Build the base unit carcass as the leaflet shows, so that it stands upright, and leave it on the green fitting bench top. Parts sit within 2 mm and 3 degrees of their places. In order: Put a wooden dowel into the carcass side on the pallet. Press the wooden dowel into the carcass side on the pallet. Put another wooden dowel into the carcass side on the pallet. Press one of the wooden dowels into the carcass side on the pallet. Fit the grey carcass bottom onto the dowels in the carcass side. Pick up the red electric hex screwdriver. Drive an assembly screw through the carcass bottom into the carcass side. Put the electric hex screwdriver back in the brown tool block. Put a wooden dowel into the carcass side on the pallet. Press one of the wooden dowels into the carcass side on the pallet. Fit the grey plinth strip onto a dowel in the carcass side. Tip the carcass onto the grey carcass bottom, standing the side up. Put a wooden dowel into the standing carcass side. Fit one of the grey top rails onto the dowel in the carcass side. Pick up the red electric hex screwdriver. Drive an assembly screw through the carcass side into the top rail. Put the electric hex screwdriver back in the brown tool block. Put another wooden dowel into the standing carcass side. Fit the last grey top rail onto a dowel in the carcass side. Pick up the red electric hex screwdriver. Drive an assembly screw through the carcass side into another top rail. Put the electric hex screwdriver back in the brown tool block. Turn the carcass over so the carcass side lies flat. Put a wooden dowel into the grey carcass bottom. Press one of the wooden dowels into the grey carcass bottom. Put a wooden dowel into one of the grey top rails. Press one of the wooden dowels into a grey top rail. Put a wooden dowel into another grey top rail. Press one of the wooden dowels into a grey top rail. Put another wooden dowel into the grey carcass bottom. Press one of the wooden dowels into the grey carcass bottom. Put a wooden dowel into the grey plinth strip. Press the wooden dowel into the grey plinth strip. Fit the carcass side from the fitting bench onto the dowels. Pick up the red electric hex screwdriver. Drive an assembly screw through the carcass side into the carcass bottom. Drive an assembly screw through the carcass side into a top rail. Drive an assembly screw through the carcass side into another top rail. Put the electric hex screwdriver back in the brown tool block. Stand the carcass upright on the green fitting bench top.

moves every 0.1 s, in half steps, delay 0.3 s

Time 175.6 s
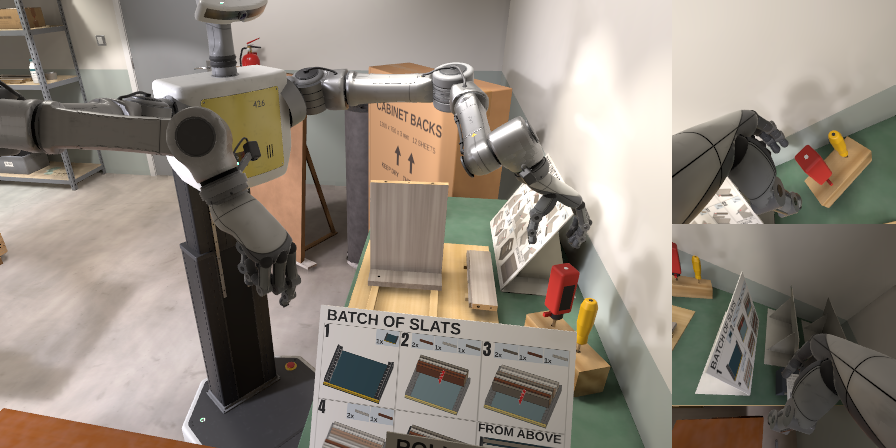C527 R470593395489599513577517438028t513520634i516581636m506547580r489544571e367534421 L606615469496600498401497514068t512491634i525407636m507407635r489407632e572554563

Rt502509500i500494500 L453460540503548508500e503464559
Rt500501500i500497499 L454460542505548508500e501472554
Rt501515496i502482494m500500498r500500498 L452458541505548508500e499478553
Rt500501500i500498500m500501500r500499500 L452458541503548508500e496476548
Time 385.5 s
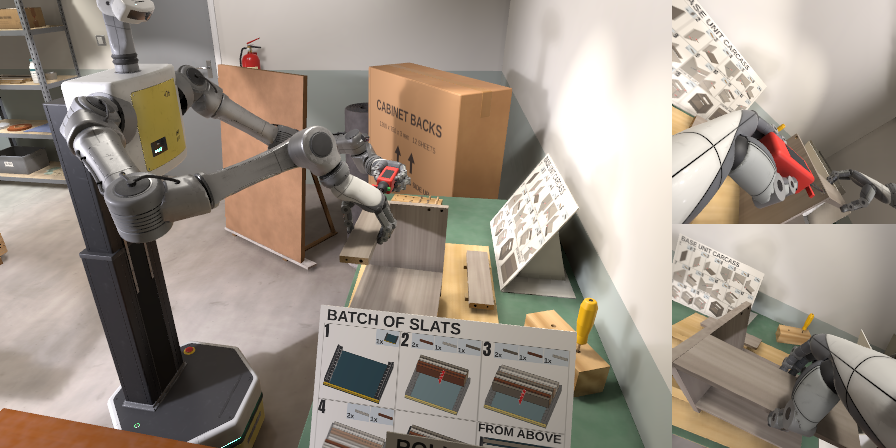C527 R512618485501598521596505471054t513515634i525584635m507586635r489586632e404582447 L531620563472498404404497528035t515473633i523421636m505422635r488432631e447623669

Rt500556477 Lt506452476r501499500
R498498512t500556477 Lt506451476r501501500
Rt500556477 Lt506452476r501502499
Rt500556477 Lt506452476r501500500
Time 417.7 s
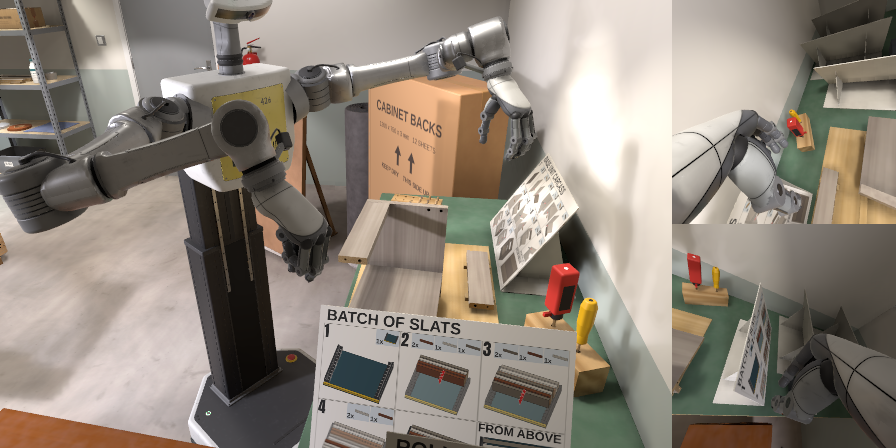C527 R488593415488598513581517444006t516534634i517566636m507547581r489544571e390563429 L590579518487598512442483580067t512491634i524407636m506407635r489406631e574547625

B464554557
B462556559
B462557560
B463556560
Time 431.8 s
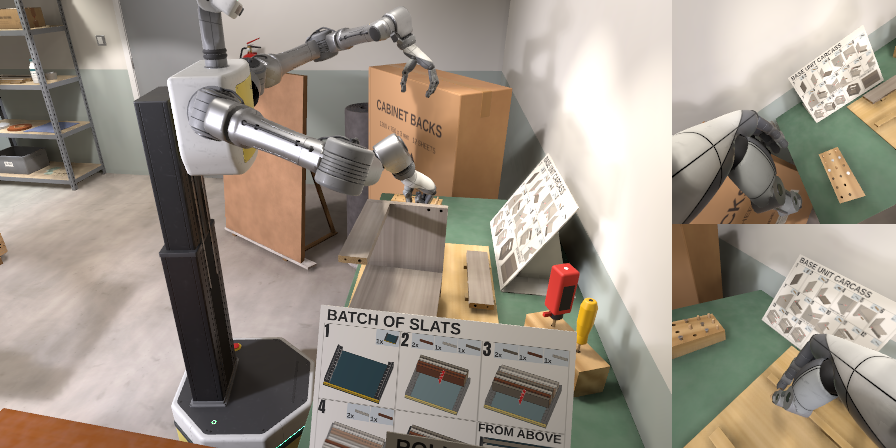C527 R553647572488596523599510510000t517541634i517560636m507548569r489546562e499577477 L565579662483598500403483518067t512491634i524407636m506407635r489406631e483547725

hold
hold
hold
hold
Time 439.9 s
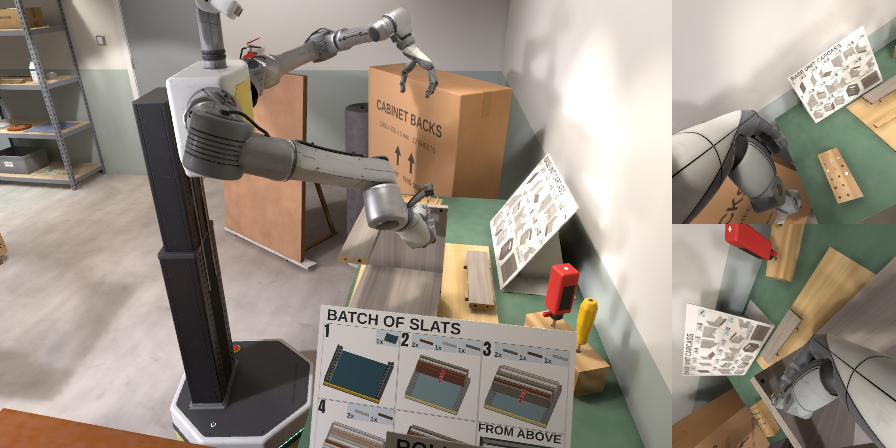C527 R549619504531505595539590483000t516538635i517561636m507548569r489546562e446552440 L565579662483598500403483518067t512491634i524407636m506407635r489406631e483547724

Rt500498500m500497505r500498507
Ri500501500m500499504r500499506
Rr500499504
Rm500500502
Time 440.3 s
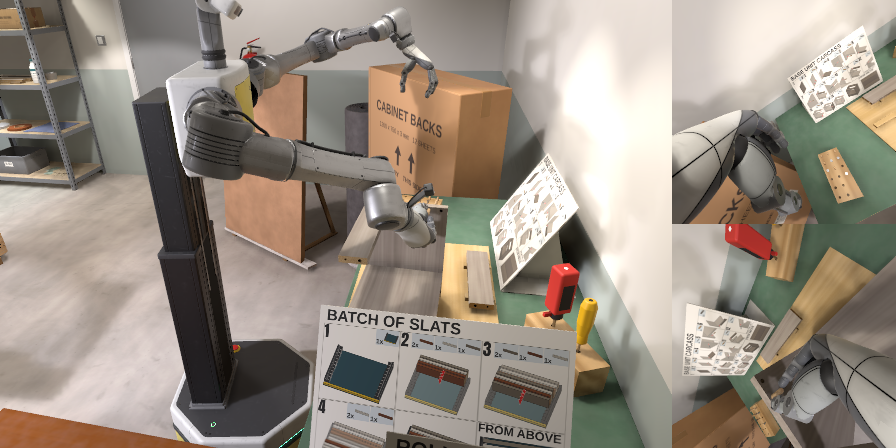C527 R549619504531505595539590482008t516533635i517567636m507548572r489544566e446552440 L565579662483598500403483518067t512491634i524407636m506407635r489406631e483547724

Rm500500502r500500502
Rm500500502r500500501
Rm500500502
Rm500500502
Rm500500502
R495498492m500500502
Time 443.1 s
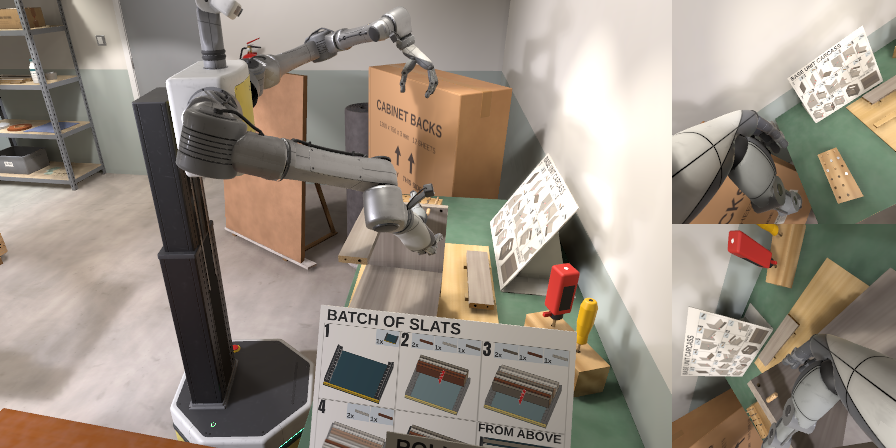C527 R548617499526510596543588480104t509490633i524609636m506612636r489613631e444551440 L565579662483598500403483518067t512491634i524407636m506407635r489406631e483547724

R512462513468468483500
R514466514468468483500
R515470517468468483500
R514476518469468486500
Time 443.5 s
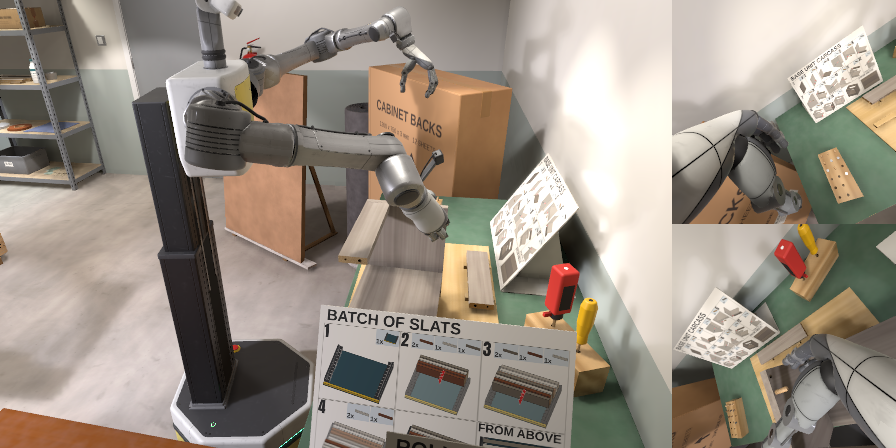C527 R550610501505531595558577472104t509490633i524609636m506612636r489613631e448549441 L565579662483598500403483518067t512491634i524407636m506407635r489406631e483547724

R515478521469468486500
R515478523468466483500
R515476523468466483500
R513476522468468483500e540492518
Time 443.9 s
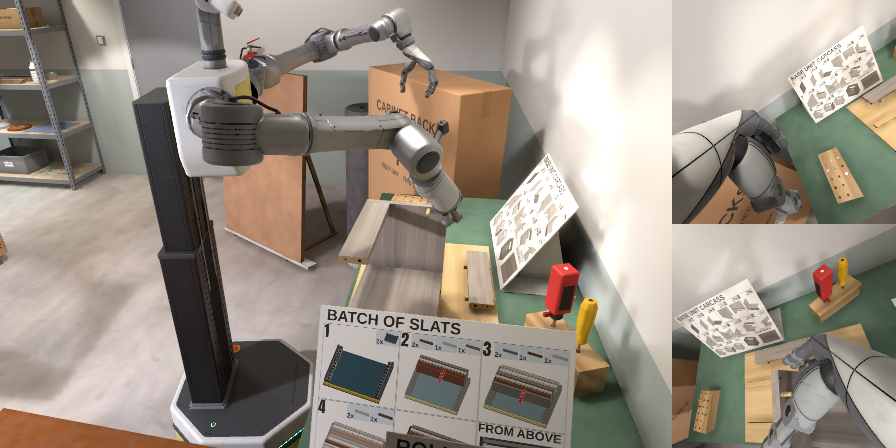C527 R553606504488553584573562472104t509490633i524609636m506612636r489613631e455549443 L565579662483598500403483518067t512491634i524407636m506407635r489406631e483547724

R513478522470468484500
R513480522470468484500
R512480524468468483500
R512480524468468483500
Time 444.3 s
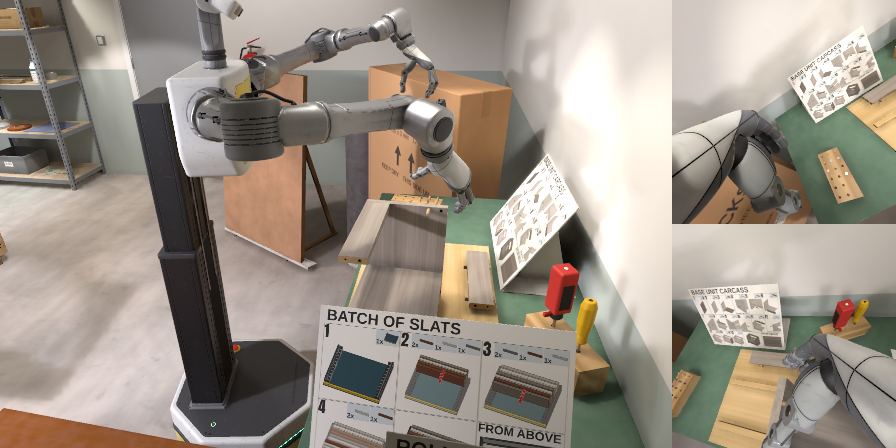C527 R556602508477574563587545479104t509490633i524609636m506612636r489613631e462547447 L565579662483598500403483518067t512491634i524407636m506407635r489406631e483547724

R512480524467468485500
R510480523469468486500
R510482523470468484500
R508482523470468484500
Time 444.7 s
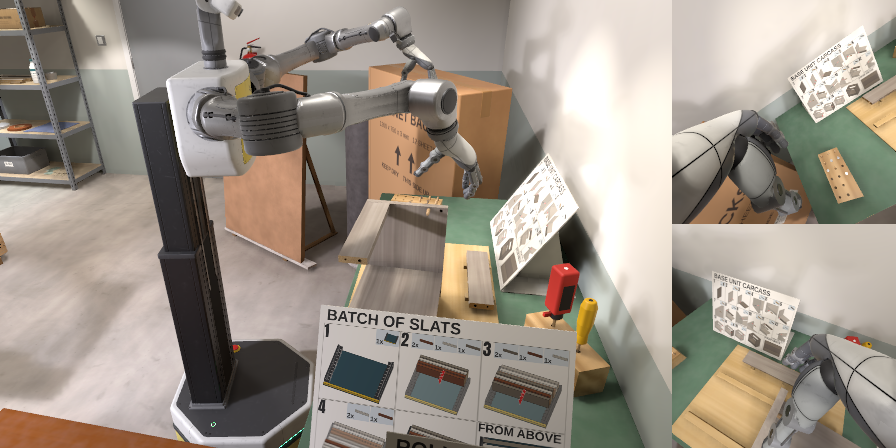C527 R560598512474589537595531492104t509490633i524609636m506612636r489613631e469546450 L565579662483598500403483518067t512491634i524407636m506407635r489406631e483547724

R507484520471470487500
R505488515476476489500
R503490510484484492500
R502494507493492495500
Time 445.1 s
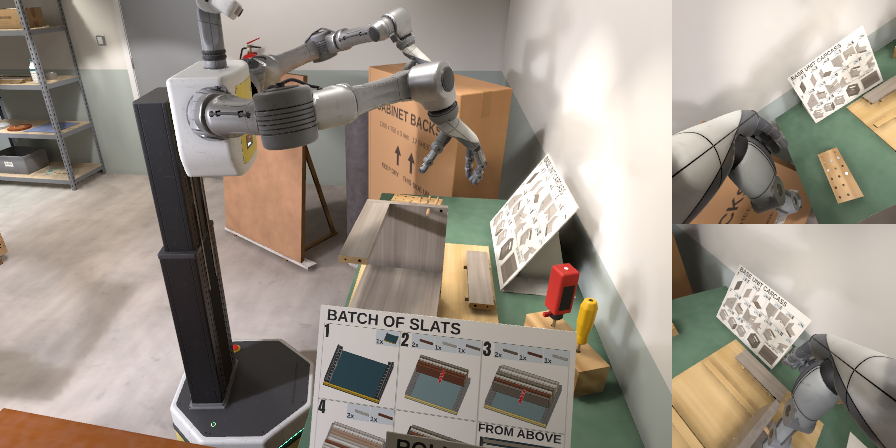C527 R562595515479597509597520510104t509490633i524609636m506612636r489613631e475545454 L565579662483598500403483518067t512491634i524407636m506407635r489406631e483547724

R499498502498498499500
hold
hold
hold
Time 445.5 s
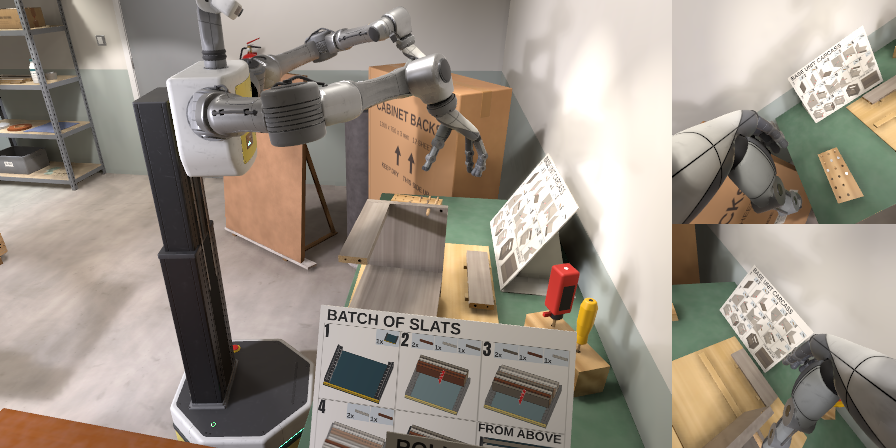C527 R563594517483598500597517516104t509490633i524609636m506612636r489613631e477544456 L565579662483598500403483518067t512491634i524407636m506407635r489406631e483547724

hold
hold
R496498499
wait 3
B503496492
B508489475
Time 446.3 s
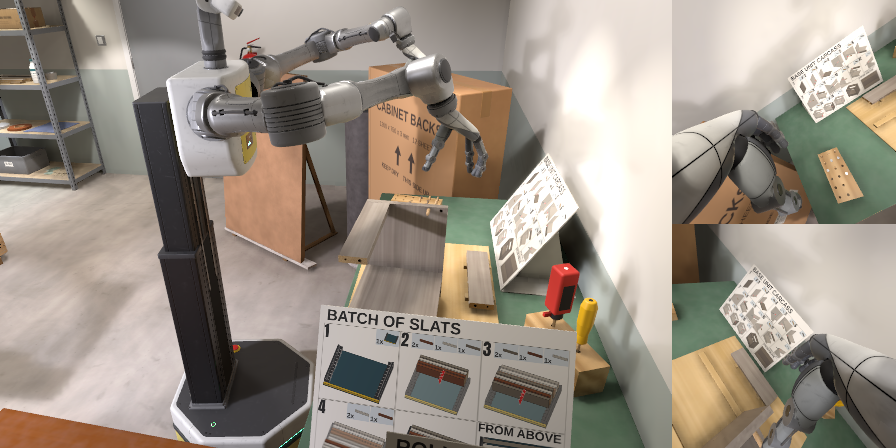C527 R563594516482598500597517516104t509490633i524609636m506612636r489613631e477544456 L565579662483598500403483518067t512491634i524407636m506407635r489406631e483547724

B514482459
B517476449
B517475448
B515479454
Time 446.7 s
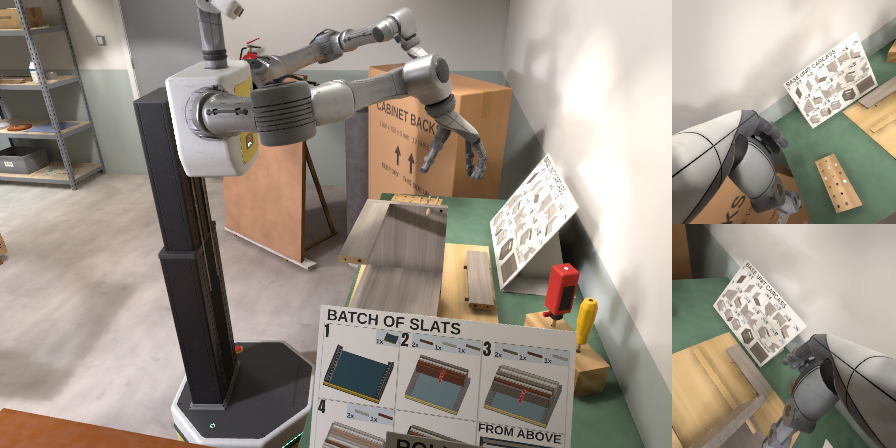C527 R560593502483599501598517509104t509490633i524609636m506612636r489613631e471544446 L572579648483599500405483525067t512491634i524407636m506407635r489406631e496548713

B510487470
hold
hold
hold
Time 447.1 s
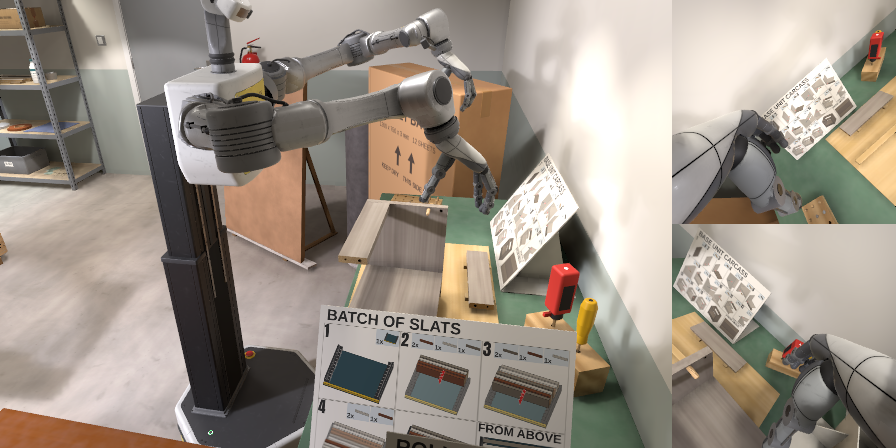C527 R554595468483598505598517496104t509490633i524609636m506612636r489613631e456544429 L585579611483598504409482537067t512491634i524407636m506407635r489406631e517547691

hold
hold
hold
hold
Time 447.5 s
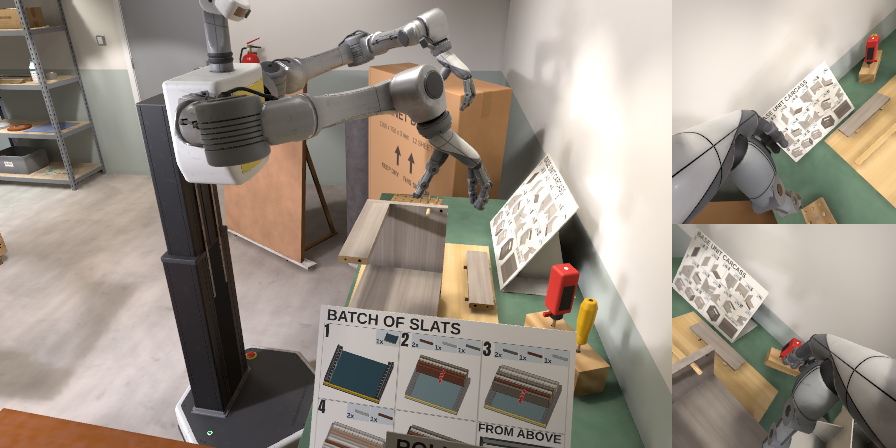C527 R553593473483599503598517496104t509490633i524609636m506612636r489613631e456544429 L584579615483599503409483538067t512491634i524407636m506407635r489406631e517547691

hold
hold
hold
L502522484498498499500t499503500i500497500m500497500r500497500
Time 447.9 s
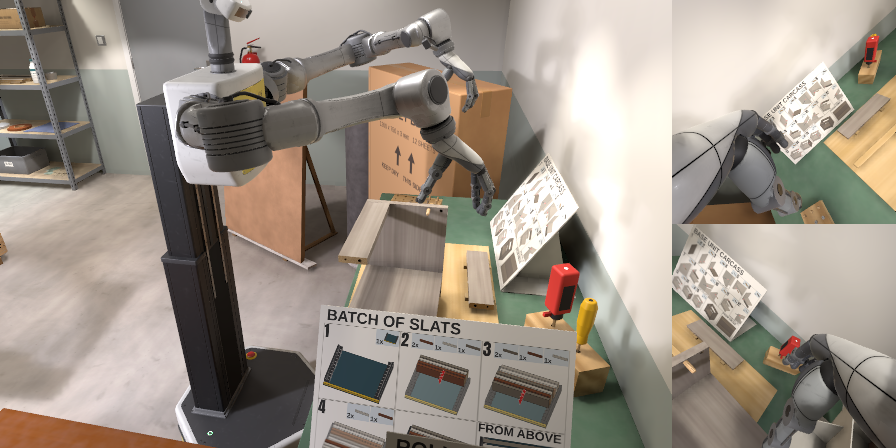C527 R553594470483598504598517496104t509490633i524609636m506612636r489613631e456544429 L584579613483598504409483538067t512491634i524407636m506407635r489406631e517547691

L508546462496496499500t499507500i500493500m500493500r500494500
L511562450497496497500r500494500
L510574442495496496500
L509580439493494495500
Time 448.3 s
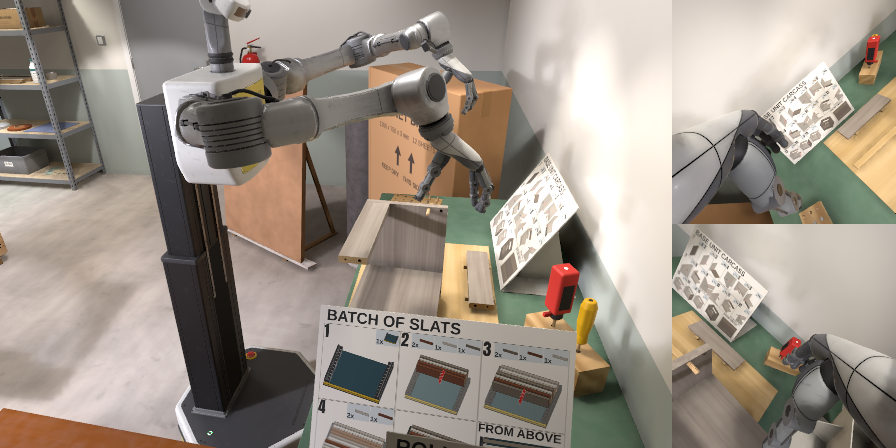C527 R553594471483598504598517496104t509490633i524609636m506612636r489613631e456544429 L585584610483599502408484536073t511494634i525404636m506405635r489404631e519550689

L510582440493494495500
L510580442493494495500
L510582440493494495500
L511582438493494495500e522558455
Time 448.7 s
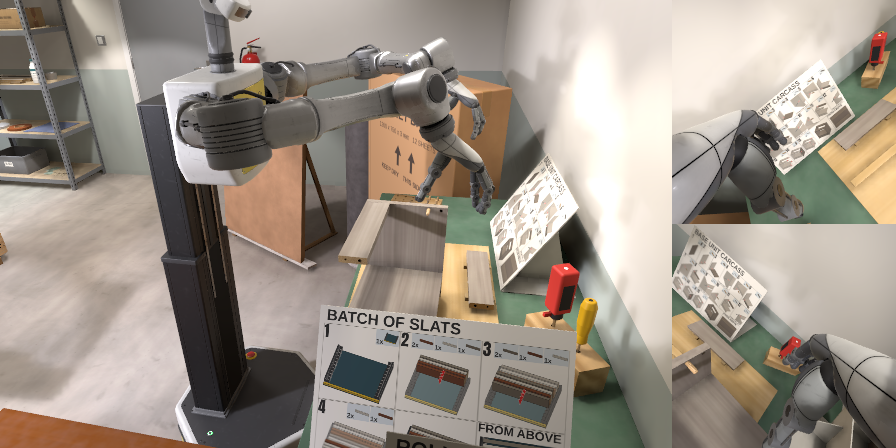C527 R553594471483598504598517496104t509490633i524609636m506612636r489613631e456544429 L588602596486599498407487533081t511498634i525400636m506401635r489400631e525561682

L511582438494494493500e518558453
L510582440494494493500e518560447
L512582440493494495500
L512582440493494495500
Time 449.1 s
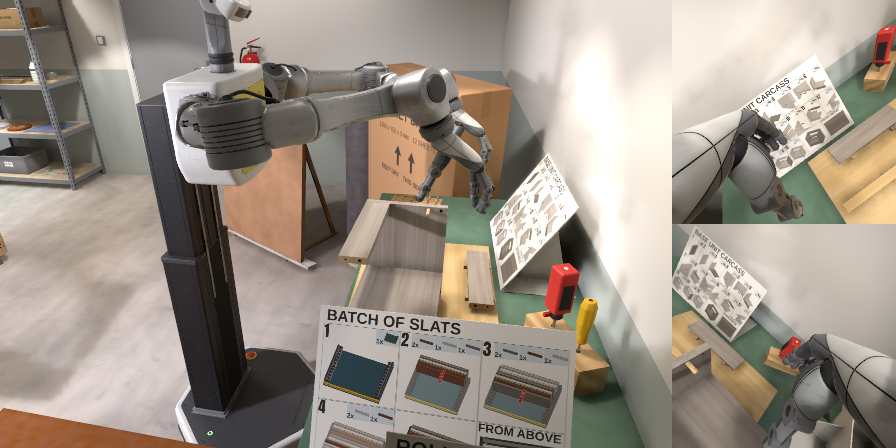C527 R553594471483598504598517496104t509490633i524609636m506612636r489613631e456544429 L591620582489599493405492530081t511498634i525400636m506401635r489400631e529573673

L512580440493494495500
L512582440492494493500
L510582442494494493500
L510578446493494495500
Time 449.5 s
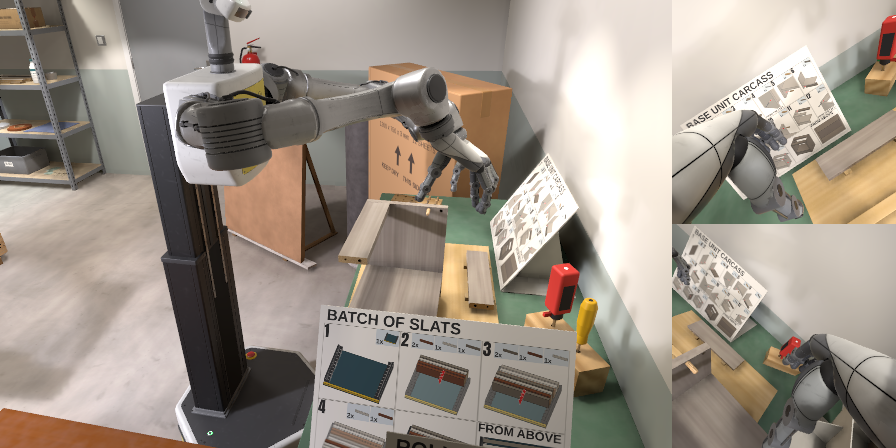C527 R553594471483598504598517496104t509490633i524609636m506612636r489613631e456544429 L595638568492599488404495526081t511498634i525400636m506401635r489400631e532587661

L507576453493494495500e495550442
L503570469
L501564481
L498562489
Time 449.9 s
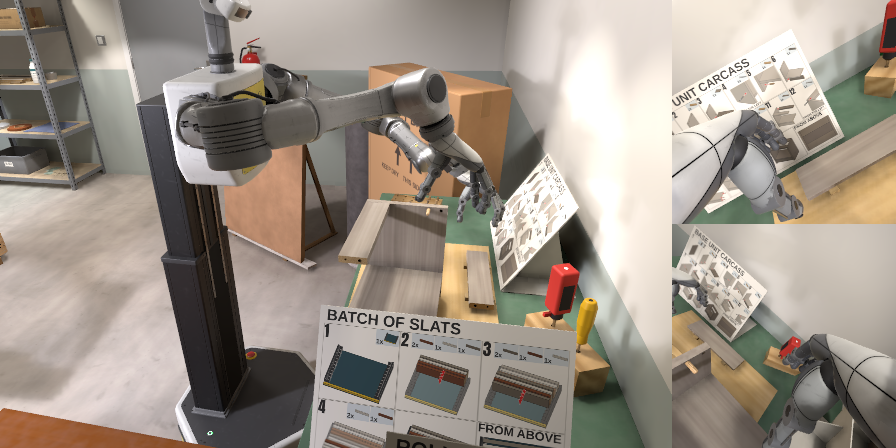C527 R553594471483598504598517496104t509490633i524609636m506612636r489613631e456544429 L597656556495598484402498522081t511498634i525400636m506401635r489400631e531599649

L497560492
L496550494
L497538497
L497532497
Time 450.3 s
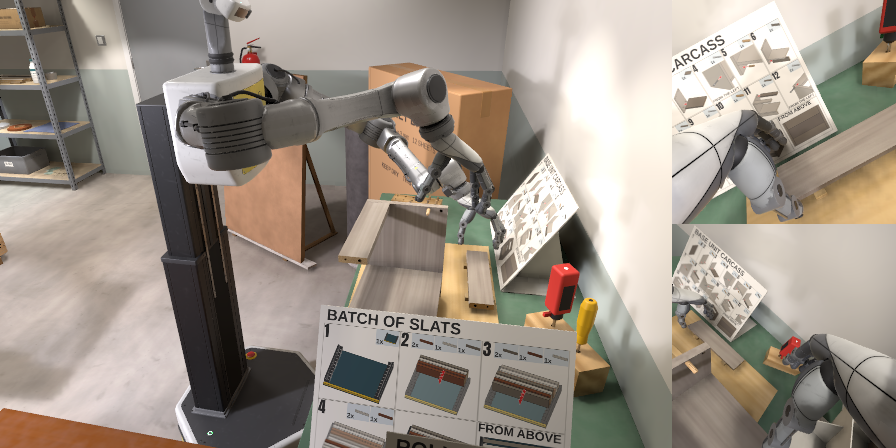C527 R553594471483598504598517496104t509490633i524609636m506612636r489613631e456544429 L597670552495598483402499522081t511498634i525400636m506401635r489400631e528608642

L496526499
L497516501
hold
hold
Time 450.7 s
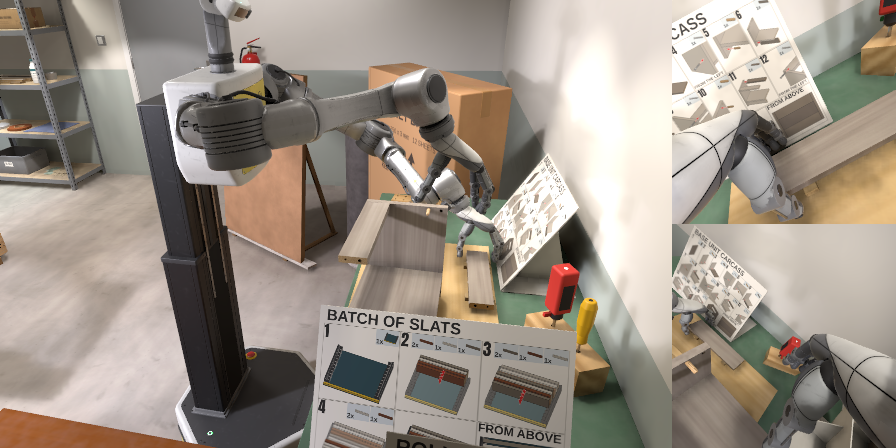C527 R553594470483598504598517496104t509490633i524609636m506612636r489613631e456544429 L597678550496598483402500522081t511498634i525400636m506401635r489400631e526612639

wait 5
Lt500498500i500501500m500503500r500504500
Lt501497500i500503500m500505500r500506500
Lt501497500m500505500
Lt501496500i500503500m500505500r500505500
Lt501496500i500503500m500505500r500505500
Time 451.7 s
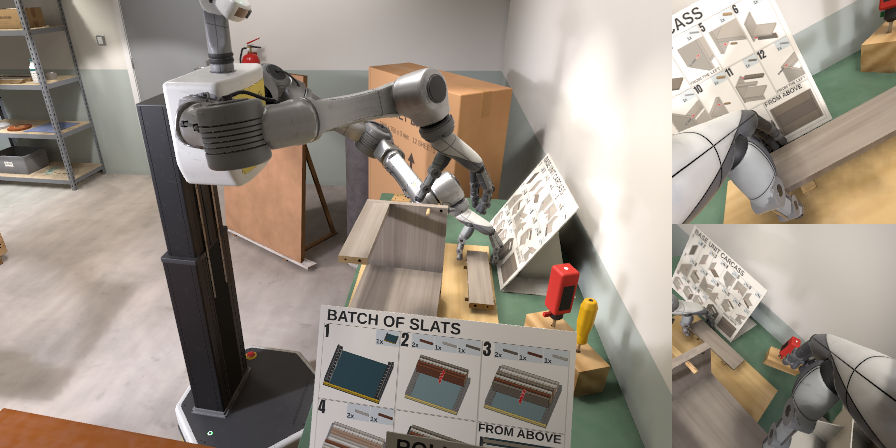C527 R553594471483598504598517496104t509490633i524609636m506612636r489613631e456544429 L597679551496598483402500522080t511497634i525401636m506402635r489402631e526613639

Lt501496500m500505500r500505500
Lt501496500i500503500m500505500r500505500
Lt501496500i500503500m500505500r500505500
Lt501496500i500503500m500505500r500505500
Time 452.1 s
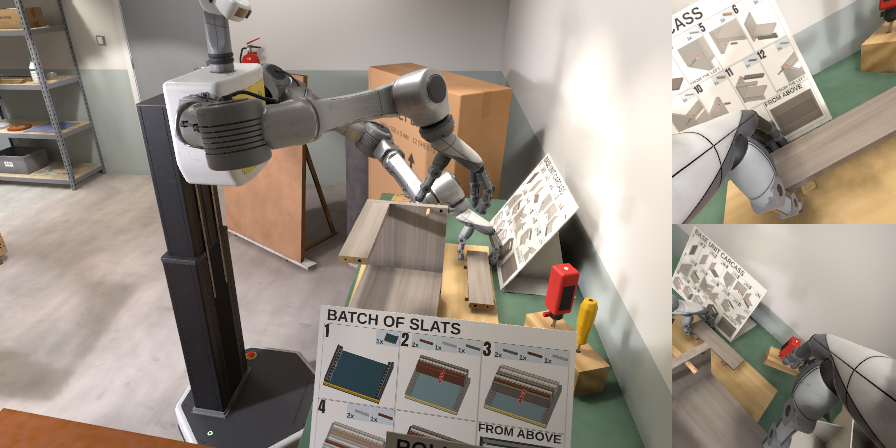C527 R553594471483598504598517496104t509490633i524609636m506612636r489613631e456544429 L597679551496598483402500522070t512492634i524405636m506409635r489409631e526613639

Lt501496500i500503500m500505500r500505500
Lt500501500i500504500m500505500r500505500
Lm500500499r500499500
Li500504500m500499500
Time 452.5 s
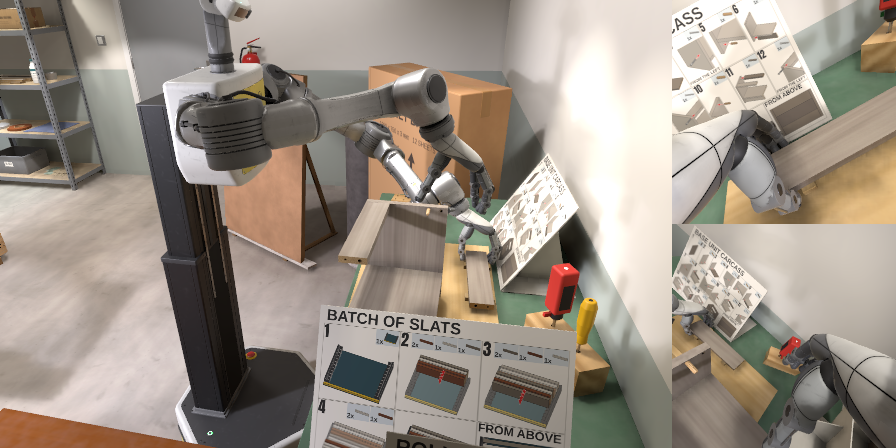C527 R553594471483598504598517496104t509490633i524609636m506612636r489613631e456544429 L597679551496598483402500522061t512489634i524408636m506414636r489415631e526613639

Li500504500
Li500505500
Lt501490499i500505499m500503499r500501500
Lt502468495i499517497m500509498r500504500
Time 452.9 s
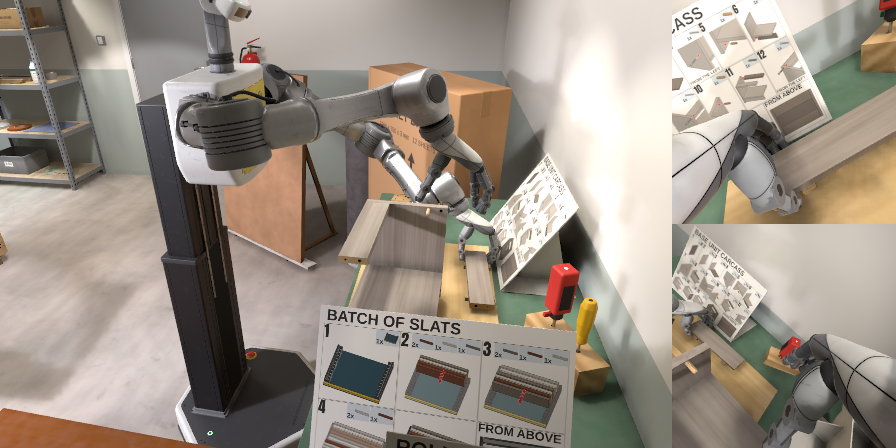C527 R553594471483598504598517496104t509490633i524609636m506612636r489613631e456544429 L597679551496598483402500522061t512490634i524413636m506415635r489415631e526613639

Lt505450485i498528493m500515496r500507499
L497496503t506447482i498532492m500518495r500509499
Lt506447480i498535490m500522494
Lt506447480
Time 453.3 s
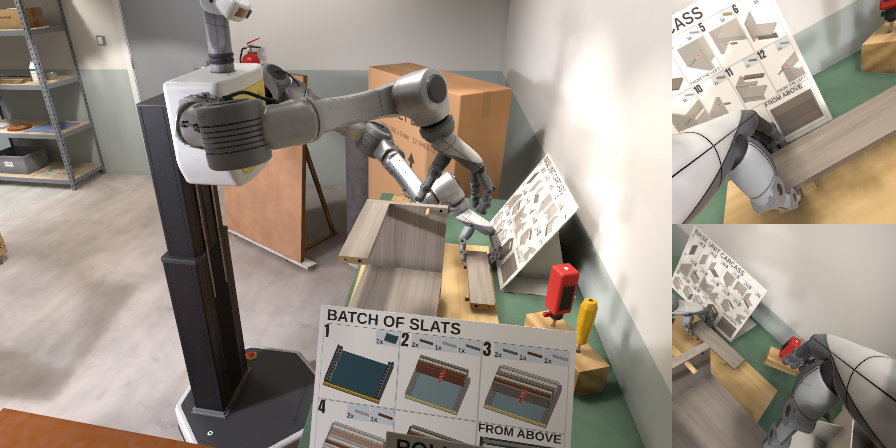C527 R553594470483598504598517496104t509490633i524609636m506612636r489613631e456544429 L598679551496598483402500522054t513484634i524414635m506414635r489414631e526613639

Lt506447480
Lt506447479
L495484502t506447479e507488498
L495460502t506447479e513476505
L497440503t506446479r500510498e515470510
L497432501t506446479i497533491e516468508
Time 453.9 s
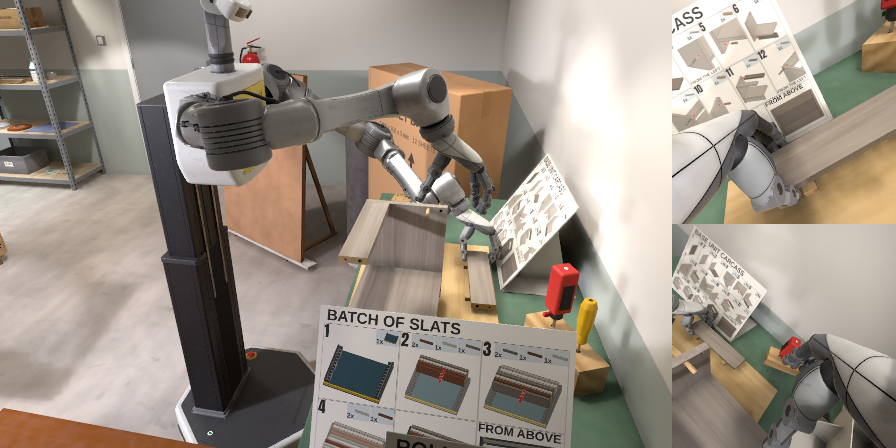C527 R553594470483598504598517496104t509490633i524609636m506612636r489613631e456544429 L598679551496598483402500521053t513484634i525414635m507414635r489414631e526612639

L496424500500498500500t506445479r500509499e516464508
L493412497t506445478e516460508
L486402497497498501500t506445478e518456509
L481396495497498501500t506445478e519452507
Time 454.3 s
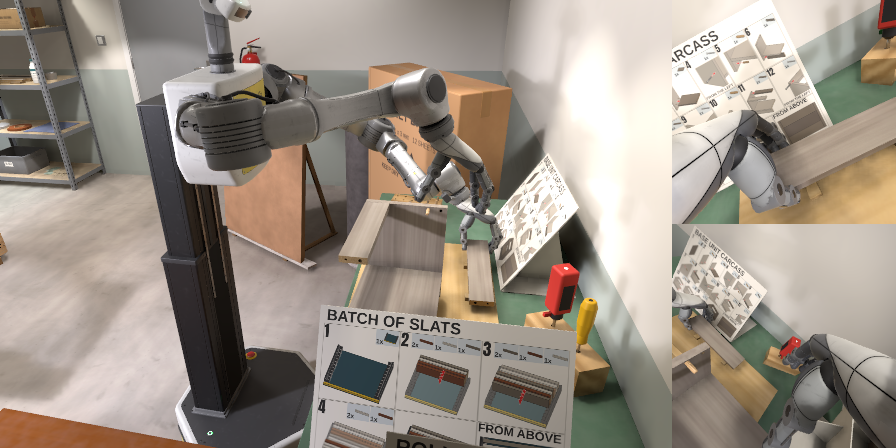C527 R553594471483598504598517496104t509490633i524609636m506612636r489613631e456544429 L597666551497599483402500521053t513485634i525416635m507416635r489416631e530605643

L475394492500496500500t506445478e519450501
L466394487500496500500t506445478e517454494
L459398484499494502500t506445478e516454493
L452402481499494502500t506445478
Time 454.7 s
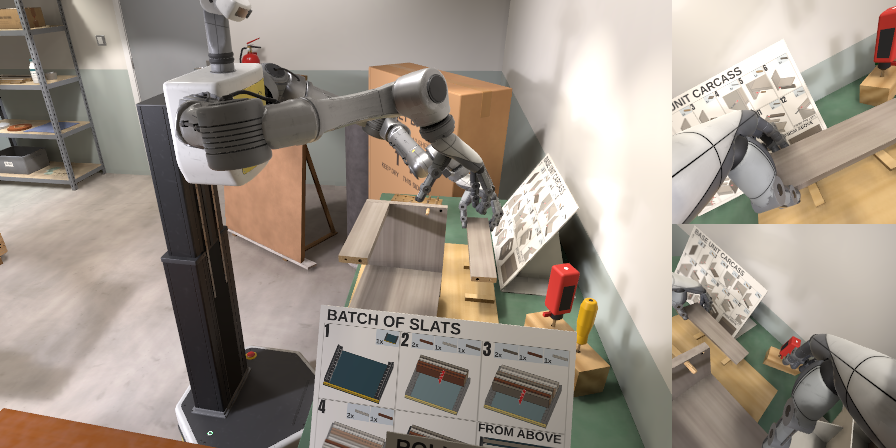C527 R553594471483598504598517496104t509490633i524609636m506612636r489613631e456544429 L594645549497598483402501519053t513485634i525416636m507416635r489416631e533595646

L446406479499494502500t506445479
L442408478499494502500t506445479
L442410478499494502500t506445479
L442408478499494502500t506445478e513450466
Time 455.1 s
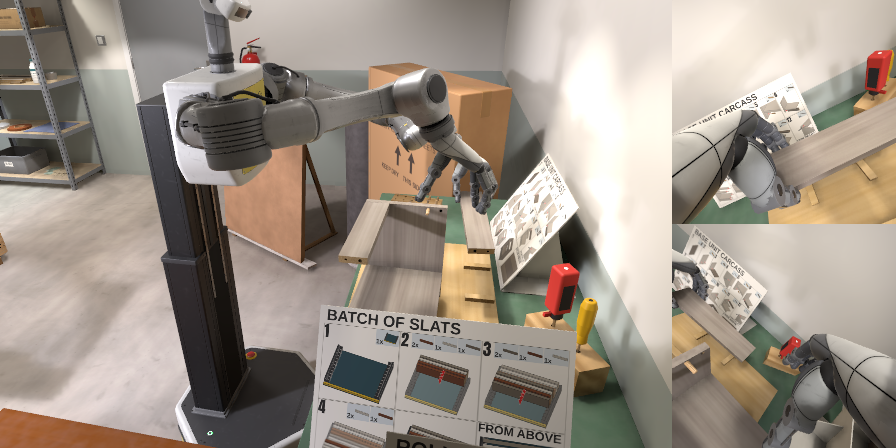C527 R553594471483598504598517496104t509490633i524609636m506612636r489613631e456544429 L585624545499598483401501514053t513485634i525416636m507416635r489416631e536586644

L444410478499494502500t506445478e512448464
L448414480499494502500t506445479e509450465
L455428485t506445479e507460466
L466448489500498500500t506445479
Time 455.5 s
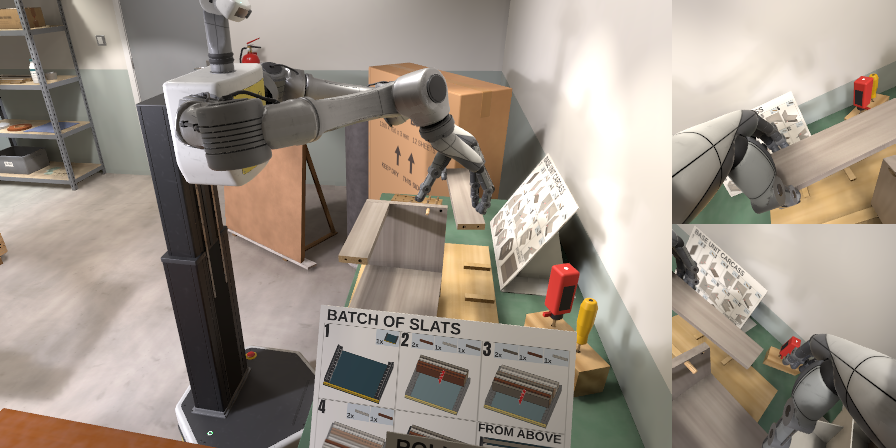C527 R553594471483598504598517496104t509490633i524609636m506612636r489613631e456544429 L573605540499598482400501509053t513485634i525416636m507416635r489416631e539576638

L481468495t506445478
L492484499t506445478
L497494501499500502500t506445479
Lt506445479i498532491
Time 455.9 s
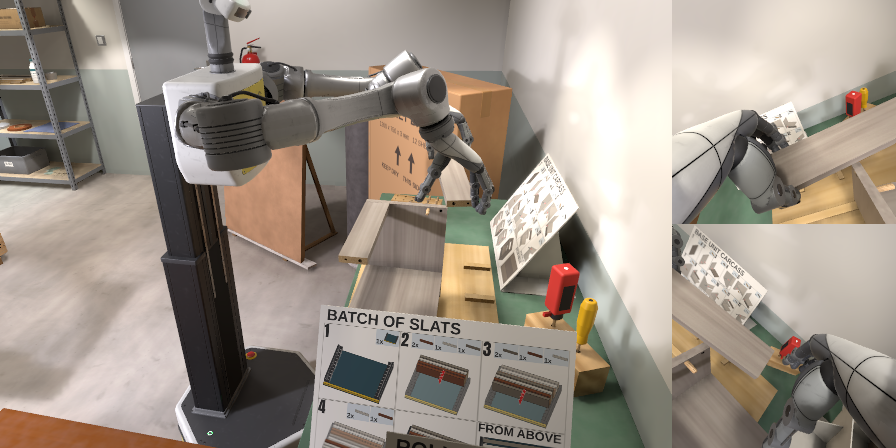C527 R553594470483598504598517496104t509490633i524609636m506612636r489613631e456544429 L565592537500599483400501506053t513486634i525416636m507416635r489416631e540569633

Lt506445479
Lt506445478 B499498495
Lt506444478m498520494 B495493481
L496498500498500499500t506444479 B489488463
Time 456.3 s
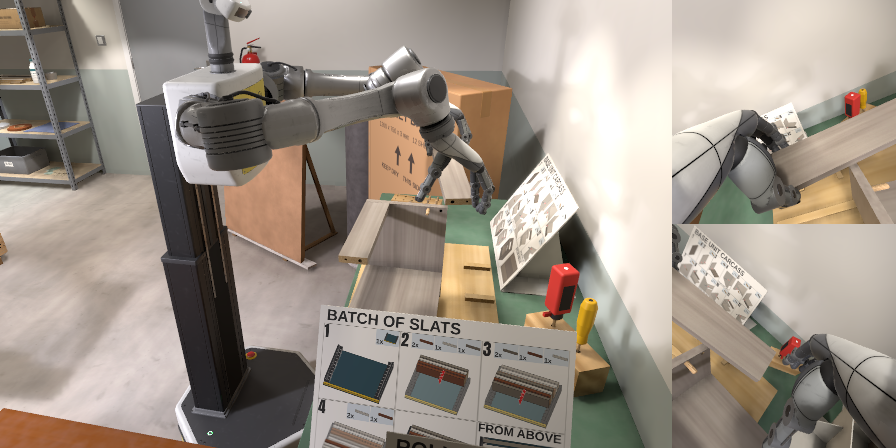C527 R553594471483598504598517496104t509490633i524609636m506612636r489613631e456544429 L564591536499599483400500506053t513486634i526416636m507416635r489416631e540569632

Lt506445479 B485485450
L486492492t506445478 B484483446
Lt506444478 B486484451
L500498504t506444478 B490488463
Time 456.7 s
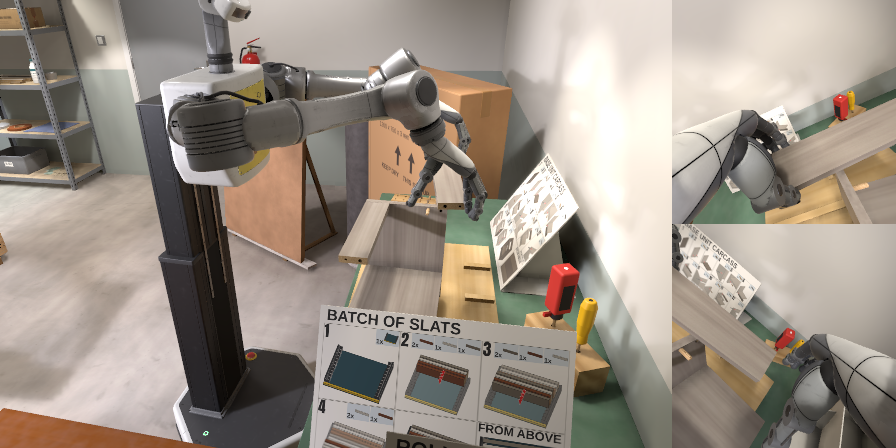C527 R541594458483598505598518488104t509490633i524609636m506612636r489613631e436544421 L558591522497598483401500514053t513485634i526416636m506416635r489416631e540569615

Lt506444478 B495494481
Lt506444478
Lt506444478
Lt506444478
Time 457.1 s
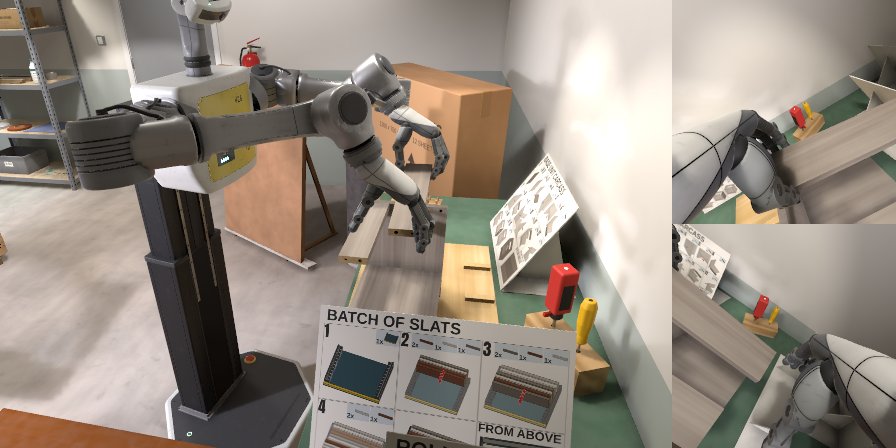C527 R515594435485599508595517476104t509490633i524609636m506612636r489613631e413544416 L540590497496599484404501527053t513486634i526416636m506416635r489416631e537569597

Lt506445478
Lt506445478
Lt506444478
Lt506444478
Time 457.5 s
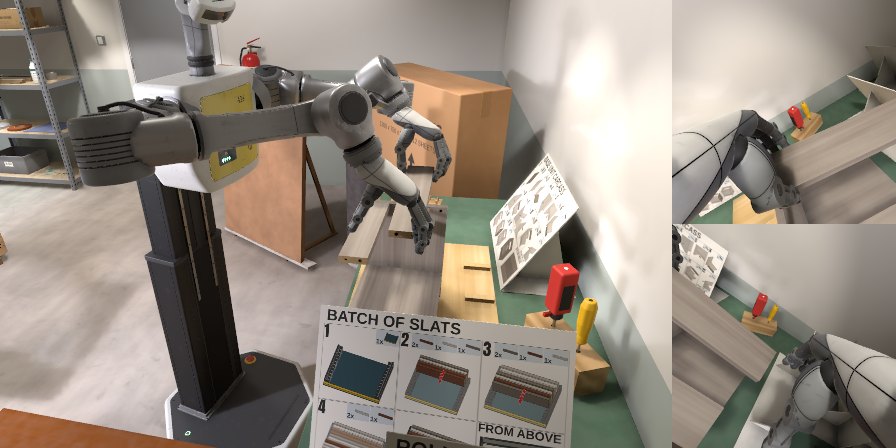C527 R518594437484598507595518475104t509490633i524609636m506612636r489613631e413544416 L542591499495598483404500527053t513485634i526416636m506416635r489416631e538569597

Lt506444478
Lt506445478
Rt500503501i500503499m500499500r500499500 Lt506445478m500520494
R502490516503500497500t501507501i500499500m500496500r500496500 L495496502t506444478i496532490
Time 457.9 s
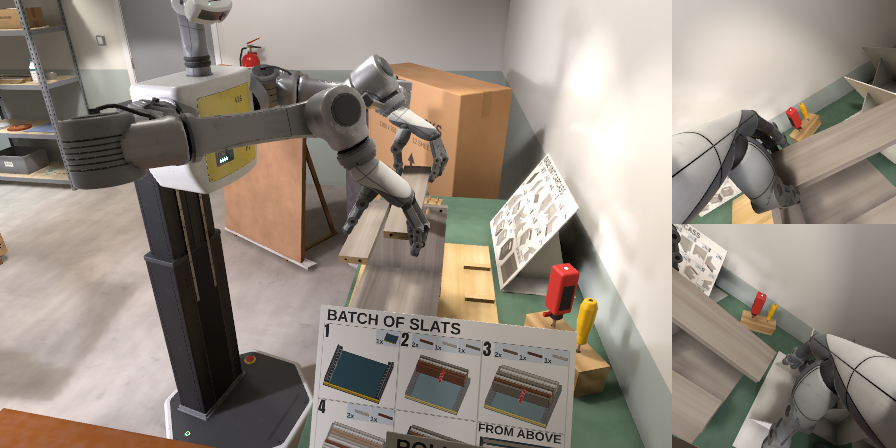C527 R516594435484598508595517475104t509490633i524609636m506612636r489613631e413544415 L541591497496599484404500527053t513485634i526416636m506416635r489416631e537569597

R512482537507502492500i500496500m500492500r500492500 L494496504t506444478
R523474556511502487500i501493499m500490500r500490500 Lt506445478
R533470571515502484500t500503500m500496500r500495500 Lt506445478
R534468578517504483500t501503500i501498498m500496500r500496500 Lt506445479
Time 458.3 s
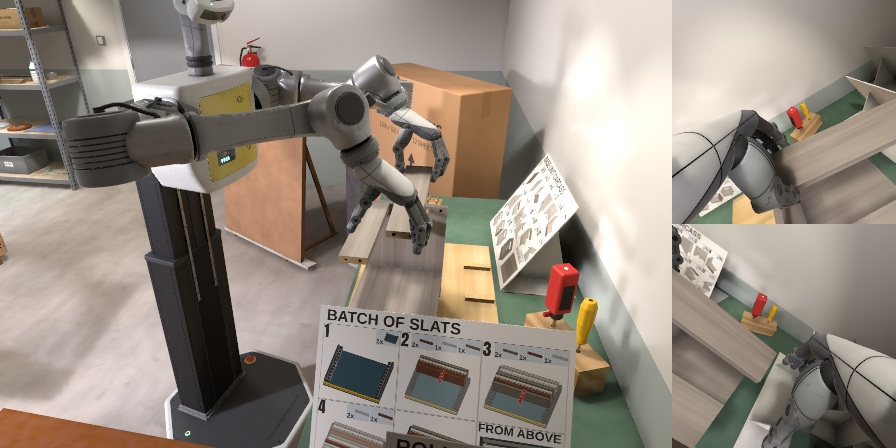C527 R518593438486599509596516475098t509495634i524606637m506610636r489611631e414544416 L541591498496599483404500527053t513485634i525416636m506416635r489416631e538569597

R534466578518504481500t501503500i500502499 Lt506445479
R530468572515502482500t499500500i500499500m501500500 Lt506445479
R527470562514502486500t500511501i499493501m500497500e529504507 Lt506445479
R521478551513502490500t500501500i500499500m500499500e525500508 Lt506445479
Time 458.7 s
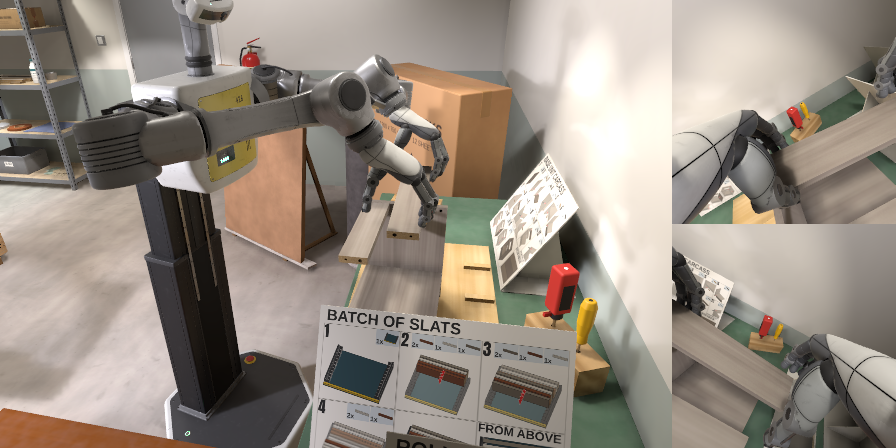C527 R525587453498598521596508474086t510499634i525601636m506602636r489603631e419546417 L541591498495599483404500527053t513485634i524416636m506416635r489416631e538569597

R514484535507502492500t500505500i500498500m500498500 Lt506445479
R507490522504502495500t499496499i500504499m500501500 Lt506445479
Lt506445479
Lt506445479
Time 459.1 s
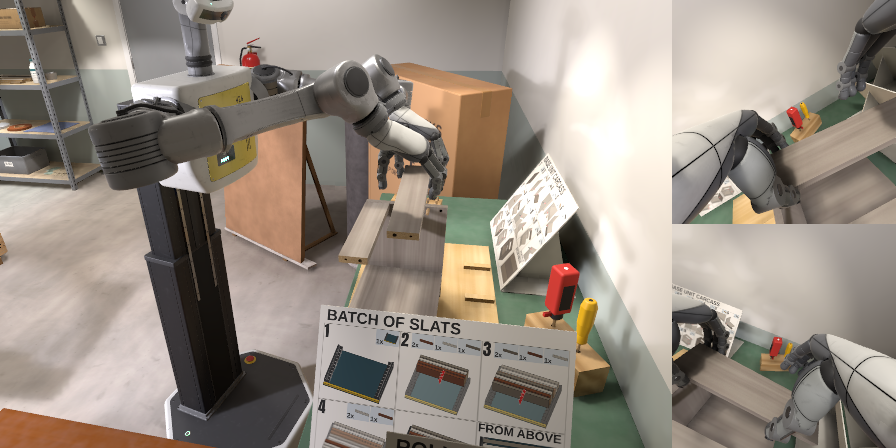C527 R531582466507595530596501473079t511504635i525598636m506600636r489602631e423546418 L541591498495599484404500527053t513485634i524416636m506416635r489416631e538569597

Lt506445479
Lt506445479
Lt506445479
R500498504 Lt506445479
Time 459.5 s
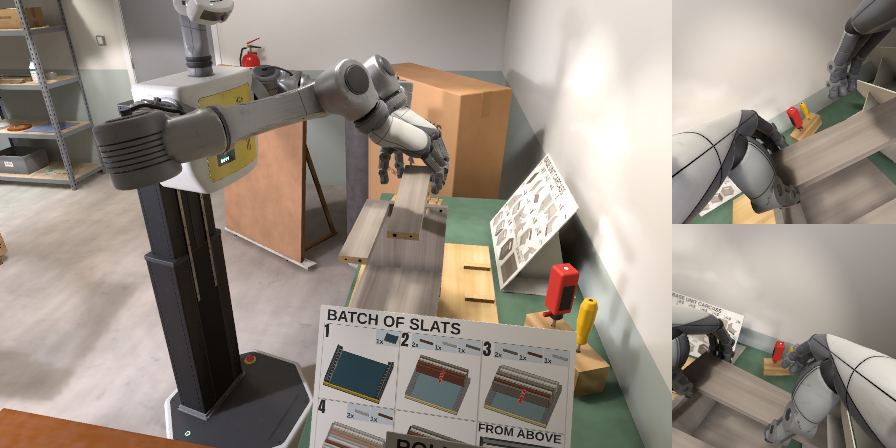C527 R532581467509595531596500473083t511502634i525601635m506601636r489602631e423546418 L541591498495599483404500527053t513485634i524416636m506416635r489416631e538569597

L498498506t506445479
Lt506445479i498532491
R498496506 Lt506445479
Lt506445479
Lt506445479
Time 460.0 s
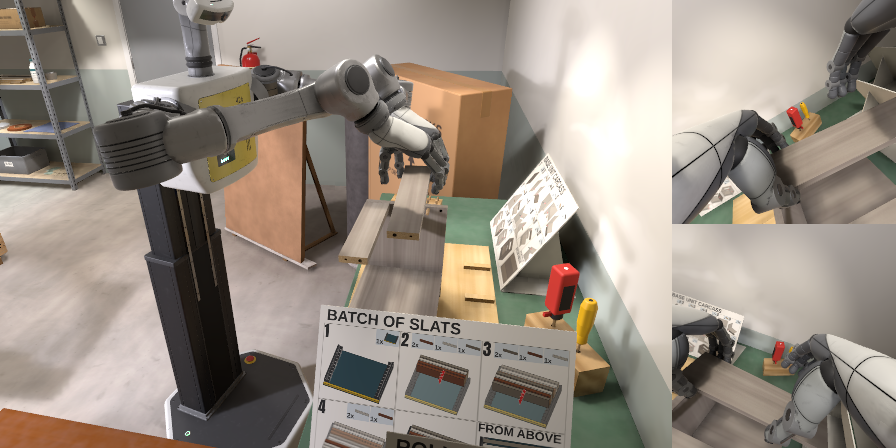C527 R532581467509595531596500473083t511501634i525601635m506601636r489602631e423546418 L541591498495599483404500527053t513485634i524416636m506416635r489416631e538569597

R500506506 Lt506445479
R501524515498500499500 Lt505445479
R502538522 Lt505445479
R504540523 Lt505445479
